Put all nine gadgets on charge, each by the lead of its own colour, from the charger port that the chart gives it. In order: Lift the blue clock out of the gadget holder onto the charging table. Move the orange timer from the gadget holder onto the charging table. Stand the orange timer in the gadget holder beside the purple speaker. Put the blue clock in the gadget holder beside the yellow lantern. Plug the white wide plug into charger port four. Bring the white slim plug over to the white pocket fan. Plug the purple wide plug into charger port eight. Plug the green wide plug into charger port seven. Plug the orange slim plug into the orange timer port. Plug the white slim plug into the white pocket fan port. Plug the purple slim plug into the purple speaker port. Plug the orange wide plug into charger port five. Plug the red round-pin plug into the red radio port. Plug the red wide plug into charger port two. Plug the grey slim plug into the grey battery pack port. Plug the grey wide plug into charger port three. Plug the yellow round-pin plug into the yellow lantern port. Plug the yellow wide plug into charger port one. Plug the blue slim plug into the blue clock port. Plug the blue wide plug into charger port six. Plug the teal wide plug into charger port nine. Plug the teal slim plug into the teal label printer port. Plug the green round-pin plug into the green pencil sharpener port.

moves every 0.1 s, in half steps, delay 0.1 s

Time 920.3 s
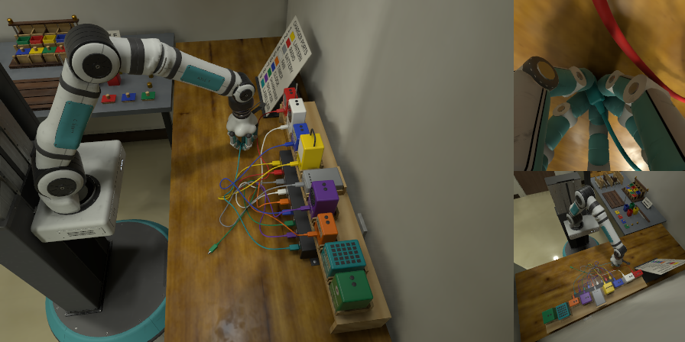C552 R490718457500600503487503401012t500478646i511496648m506509647r493508647l487496647e411603415

R498492494
Rl507502497
hold
hold
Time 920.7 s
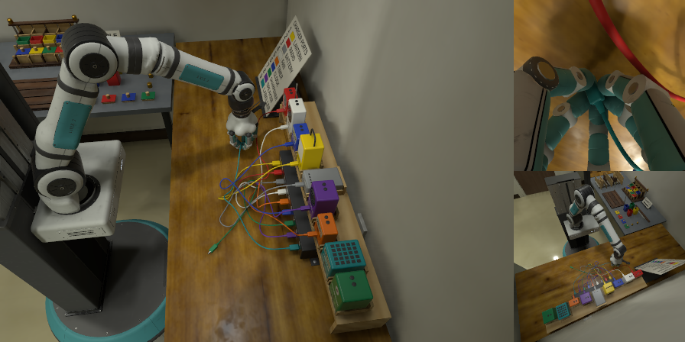C552 R490717457500600503487503401012t500479645i511496648m506508647r493508647l487496647e411603414

R498496498t500503499i489504494m495493496r506493496l510503495
R498494498i488505493m494492495r506493495
R498494498t500503499
hold
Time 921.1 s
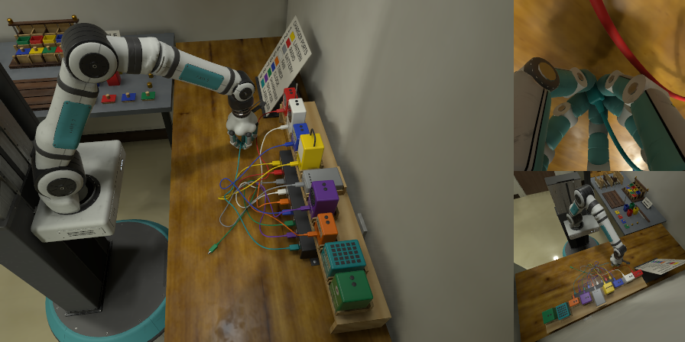C552 R490716457500600503487503401010t500480645i511496648m506507646r494506646l487496647e411603414

R500496498t500501499i489504494m495494496r506495496l509503495
Ri491504495m496495497r505496497l508503496
hold
hold
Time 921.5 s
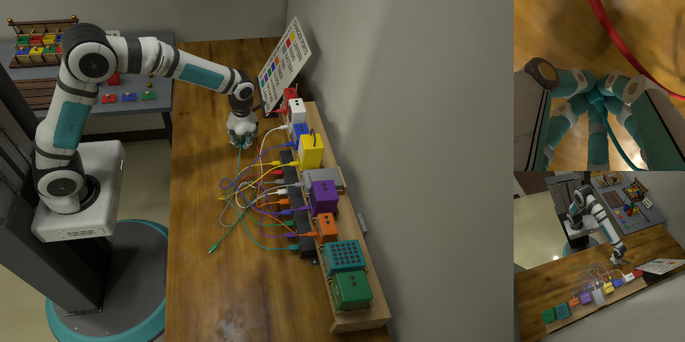C552 R490716457500600503487503401010t500480645i511495648m506507647r494506647l487496647e411603414

R494496498t500499501i492504496m497496498r504497498l507502497
R492496498m497496497r504497497
R492494498
R492494498m497497497r504497497l506502497
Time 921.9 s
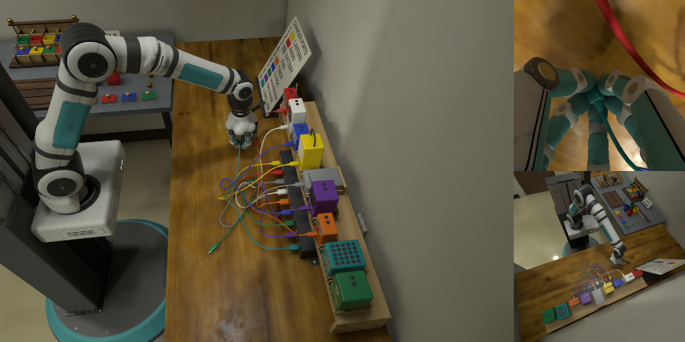C552 R489716456500600503487503401011t500479645i511495648m506508647r493507647l487496648e410602414

Ri493503496m497497498r503498498
Rt500499500l505502497
Rm498497498
hold
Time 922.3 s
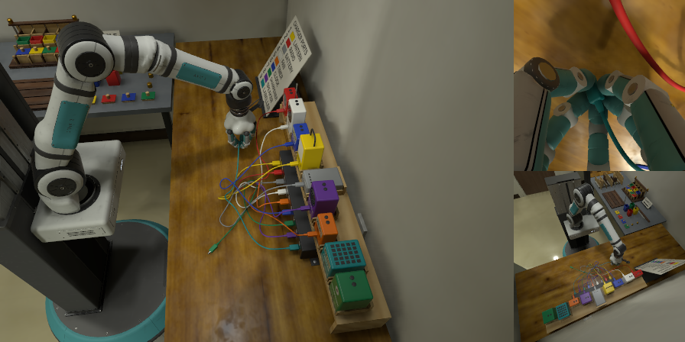C552 R488715456500600503487503401012t500479646i511496648m506508647r493507647l486496647e409602414

Rt500501500i492503496m497496498r504496498l507502497
R496496498t500504498i488505493m494493495r507493495l511503494
R492494498t500505498i487505492m493491494r507492494l512504493
R492494498r507492494
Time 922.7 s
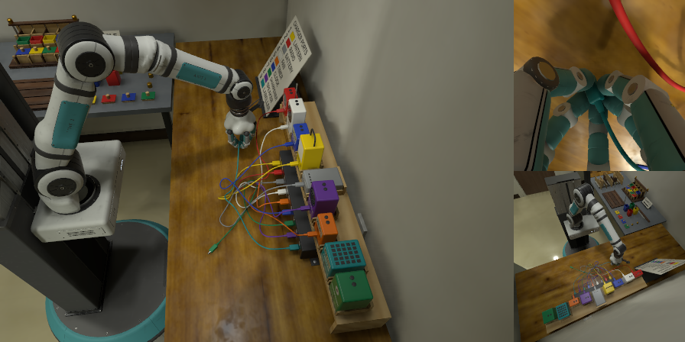C552 R488715456500600503487503401010t500480645i511496648m506508647r494506647l487496647e409601414

R492496496t500502499m494493494l511503494
R494496496m494493495r507494495
hold
hold
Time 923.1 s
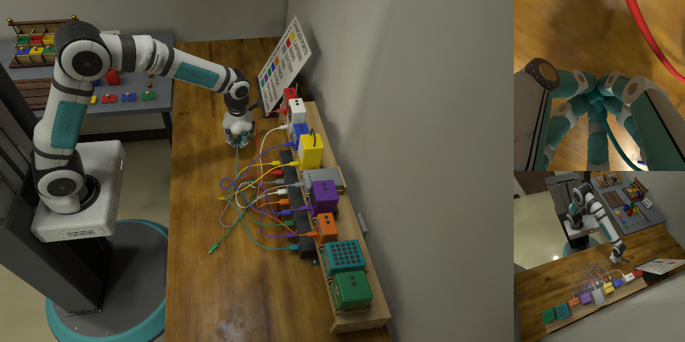C552 R487715456500600503487503401008t500481644i510496648m506507646r494506646l487496647e408601413

hold
hold
R496498498
R482496494500500502500i487506492m494492494r507493494l512503493
R464494487500498502500i486506492
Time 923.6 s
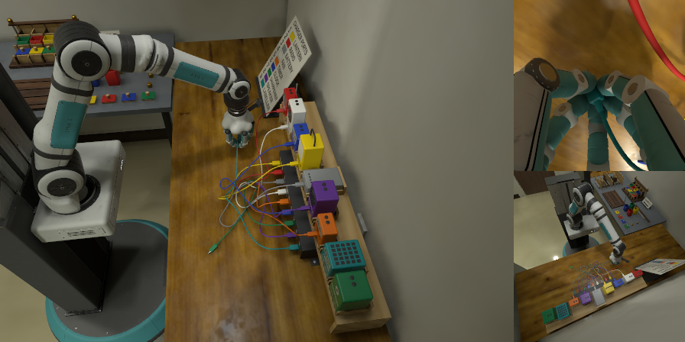C552 R485714456500600503487502401008t500481644i511496648m506507646r494506646l487496647e407600413

R443492475500498504500
R429490462500498506500
R429490452500498506500t500502499i485506491m493492494r508492494l513504493
R433492446500500506500i486506491r507493494l512504493
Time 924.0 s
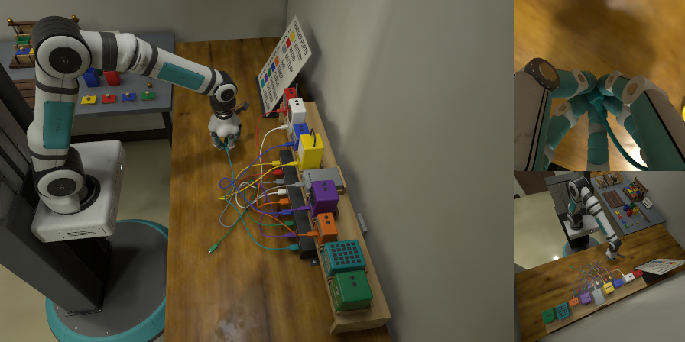C552 R470713447496600503489502401008t500481644i511495648m506507646r494505646l487496647e397595407

R437494440500504504500i485507490m493491493r508492493l513504492
R442492435502506504500t500504498i483507489m492490492r509491492l515505491
R450490429504508504500t500503499i486506492m493492495r507493495l512504494
R456492425502512502500m493492494r508493494l513504493
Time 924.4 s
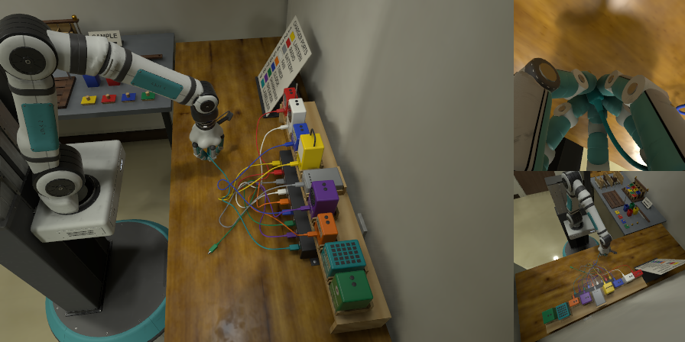C552 R459711435494600505484504401007t500482644i510495648m506506646r494505646l487496647e385591400

R462492423502516500500t500504498i484506490m492491493r509491493l514504492
R468490419504518498500t500503499i485506491m493491494r508492494l513504493
R474488417504520498500t500504498i483507490m492490493r509491493l515504492
R480488415502522496500t500503499i485506492m493492494r508492494l513504493
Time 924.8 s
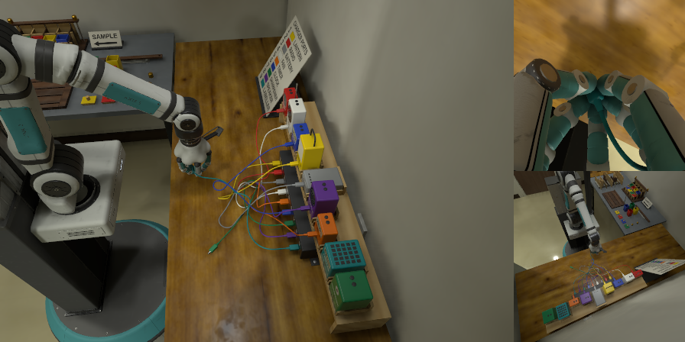C552 R452710417496600509471507404007t500482644i511495648m506506646r494505646l487496647e373589394

R488488414502524494500t500504498i483507490m492490492r509491492l515505492
R492488414502526494500t500505497i481507488m491489491r510489491l517505490
R496486414500528494500t500506497m490488491
R500486418500526494500r511489491
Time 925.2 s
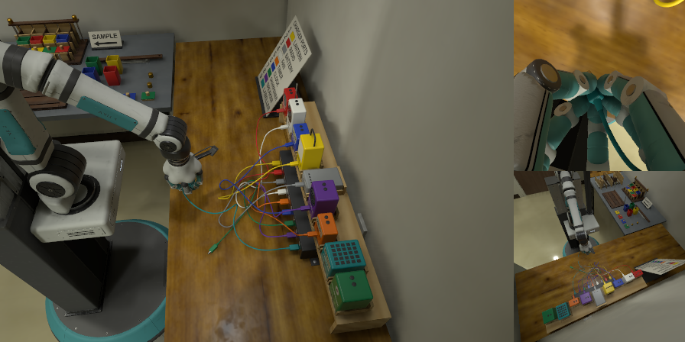C552 R450707399503599511454511412006t500482644i510495649m505506646r494505646l487496647e363589393

R502488432500522494500
R501492452498516496500i481508488
R501496474
R500498492498502500500t500504498i483507489m492490492r509491492l515505491
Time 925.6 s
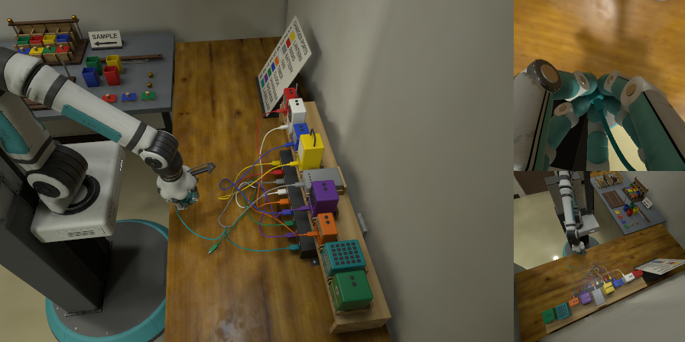C552 R451705388507599511444513418006t500483644i510495649m505506646r494505646l487496647e361590394

Rt500502499i485506491m493492494r508493494l513504493
hold
R500500498
hold
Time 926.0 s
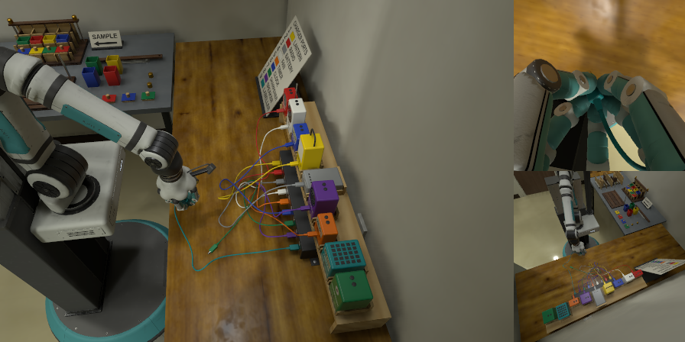C552 R451705388507599510444512418007t500482644i510495649m505506647r494505647l487496648e361590394

R502500498
R502500498
hold
hold
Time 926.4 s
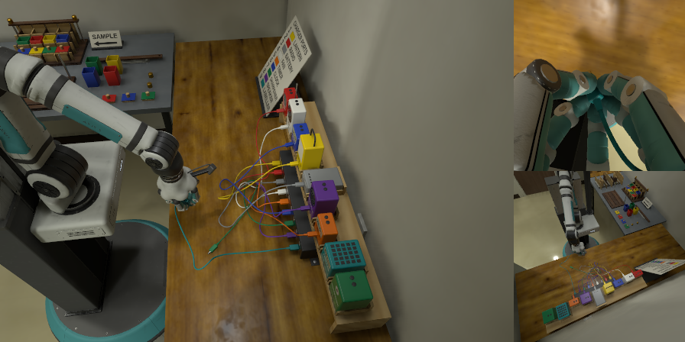C552 R451705388507599510444512418007t500482644i510495649m505506647r494505647l487496648e361590394

hold
hold
hold
hold
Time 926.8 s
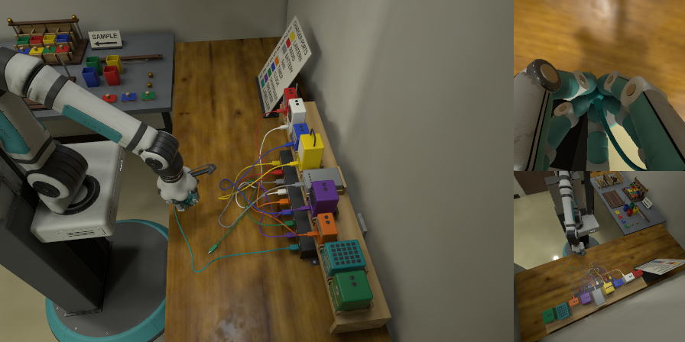C552 R451705388507599510444512418007t500482644i510495649m505506647r494505647l487496648e361590394

hold
hold
R512484490502506494500
R528466481504512486500
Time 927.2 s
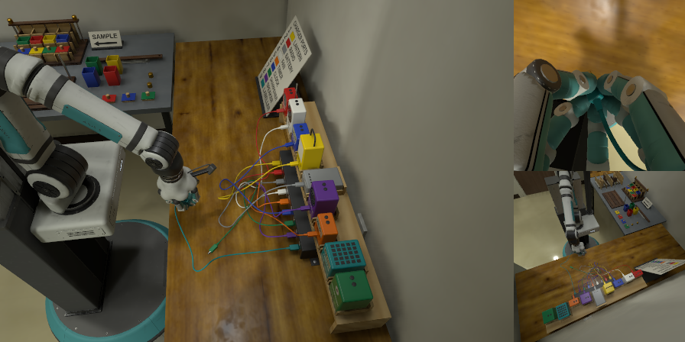C552 R452704387509599510443514419007t500482644i510495649m505506647r494505647l487496648e361590394

R549452465507516480500
R563446450507522476500
R560452429511532476500
R546464415515538476500t500503499m493491493r509492493l514504492
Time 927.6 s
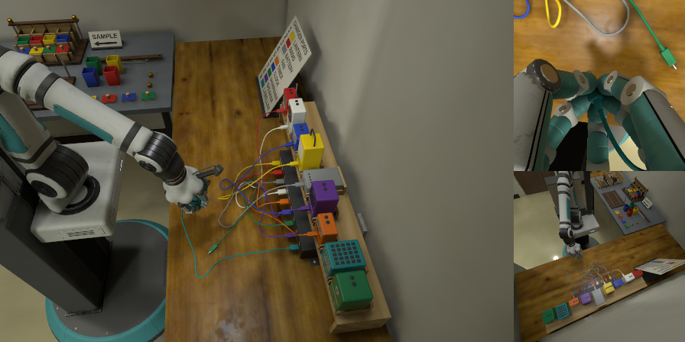C552 R464694377527595513433528432007t500482644i510495649m505506647r494505647l487496648e360590395

R534472405515542474500t500504498i483507490m492490492r510491492l516505491
R528478403515544474500t500506498i482507489m491489491r510489491l517506490
R536484405515542476500t500506497i481508488
R552490411515538476500m490488491l517505490
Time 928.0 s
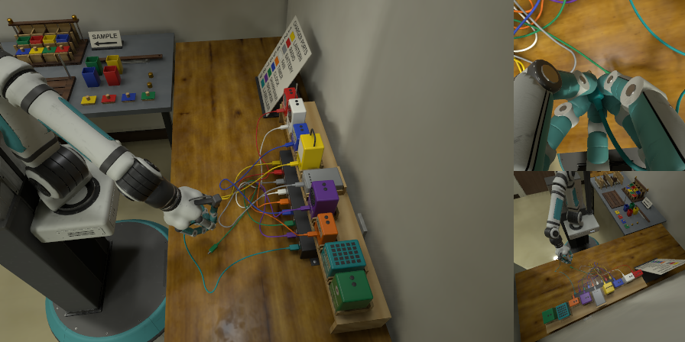C552 R475688354550586512422551463006t500483645i510495649m505506646r494505646l487497647e365589395

R572494426513530478500
R586498440510524480500r511489491
R595504458510518482500
R601508473508514482500r511489490
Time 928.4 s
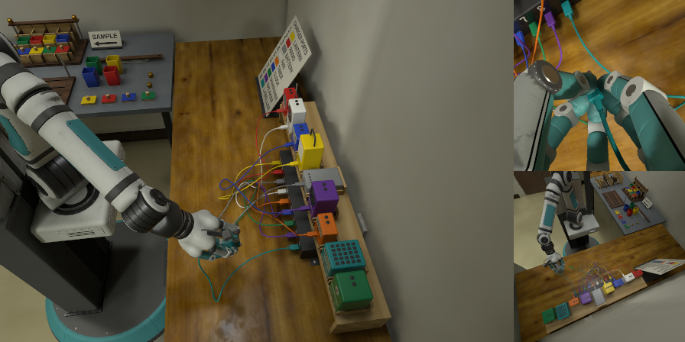C552 R491688342562578510425563480006t500483644i510495649m505506647r494505647l487496647e379590386

R604510483508510482500
R606512487506508484500
R606514487504508486500
R602516487504506488500
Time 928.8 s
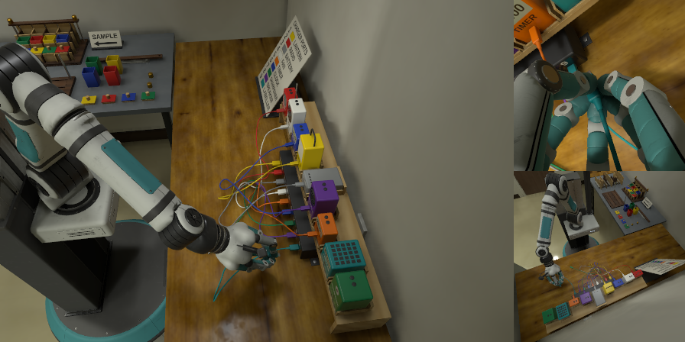C552 R515690338571570509431571489006t500483644i510495649m505506647r494505646l487496647e395595377

R580516486502504492500
R556512489500502494500
R530504497500500496500
Rt500504498i483507489m492490492r509491492l515505491
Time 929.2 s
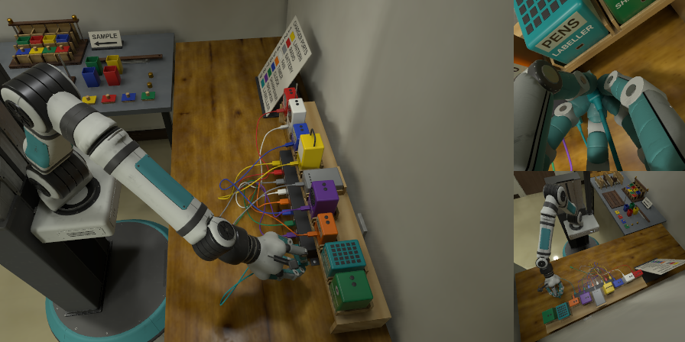C552 R528693335573567509433574491006t500483644i510495649m505506647r494505646l487496647e405599372

Rt500502499i485506491m493492494r508493494l513504493
hold
hold
hold
R498498502m493492493
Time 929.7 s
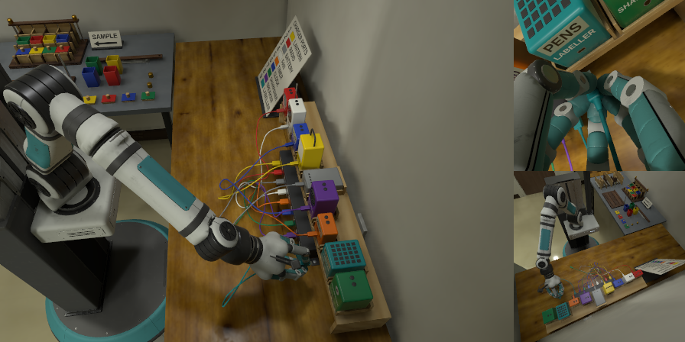C552 R528693335574567509434574491006t500482645i510495649m505506647r494505647l487496648e405599373

R496496504
hold
hold
hold
R510506500502500492500
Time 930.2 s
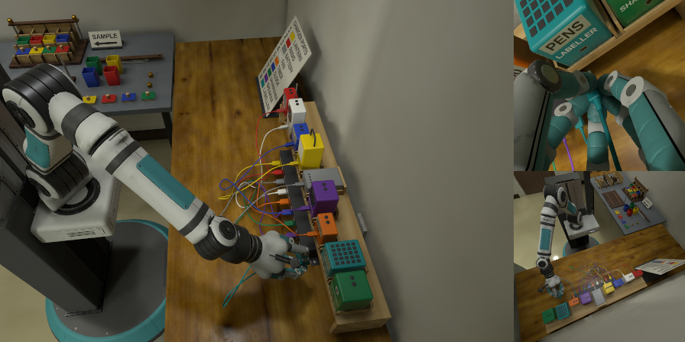C552 R528693336574567509434574491007t500482645i510495649m505506646r494505647l487496648e405599373

R522514503502500486500
R526520503502500484500t500503498i484506491m493491493r509492493l514504492
R524516503500500484500i485506491r508492493
R514508500i484506491r509492493
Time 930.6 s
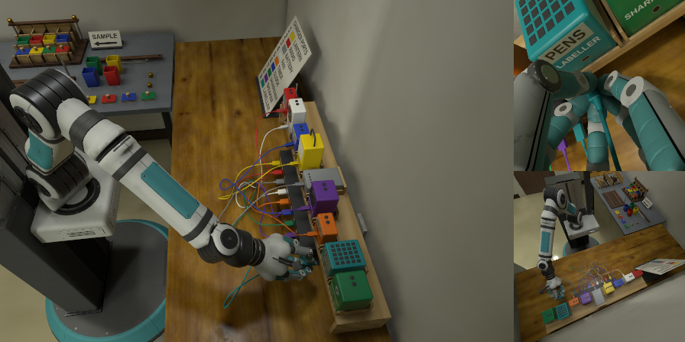C552 R533696336580560510441580492007t500482644i511495649m505506646r494505647l487496648e409602370

Rt500503499i485506491m493492494r508492494l513504493
hold
R498498500
R500498500500502498500
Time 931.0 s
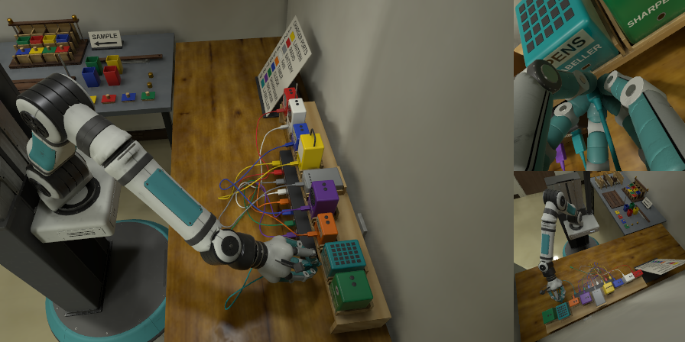C552 R534697336581558510443582492007t500482645i511495649m505506646r494505647l487496648e410603370

R504500502502504494500
R508502504502508492500
R508504504500506494500
R504504504
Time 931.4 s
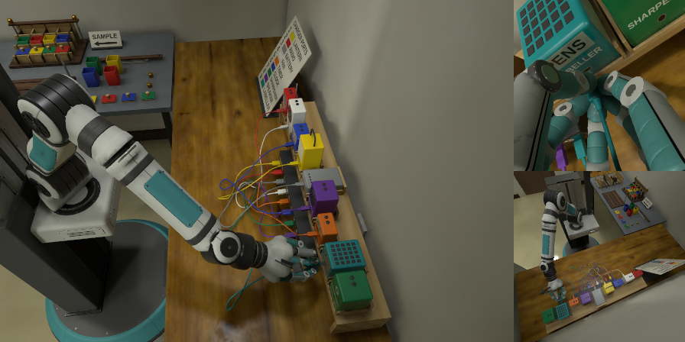C552 R536697337584554507446584495007t500482645i511495649m505506646r494505647l487496648e411603371

R500504502
R500502502
R502502502
R502502502
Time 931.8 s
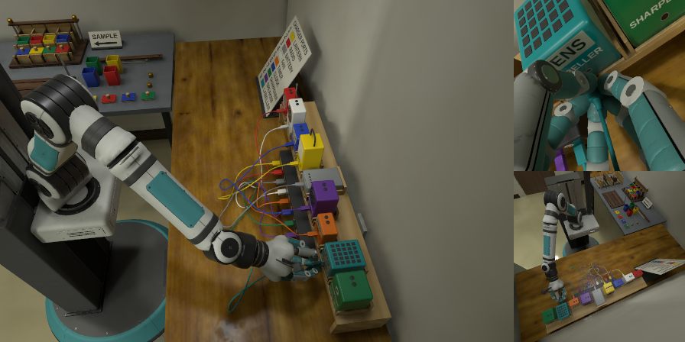C552 R536699337584554507446584495006t500483645i511495649m505506646r494505647l487496648e412603370

hold
R502500502t500504498i483506490m492490493r509491492l515504492
Ri482507489m491489492r510490491l516505491
R502498500t500505497i480507488m490488490r511489490l518505489
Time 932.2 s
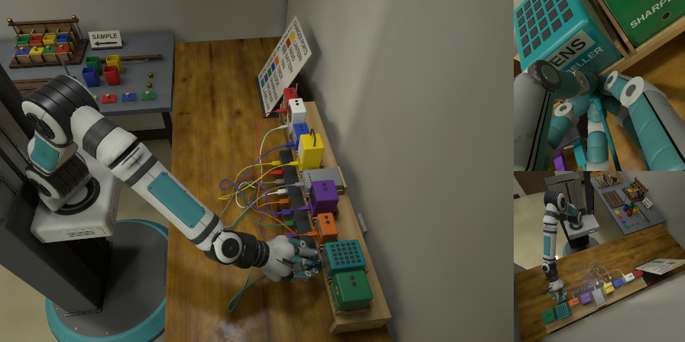C552 R537699337584554507446584495006t500483644i511495649m505506647r494505647l487496648e412604370

R502496500
hold
hold
hold
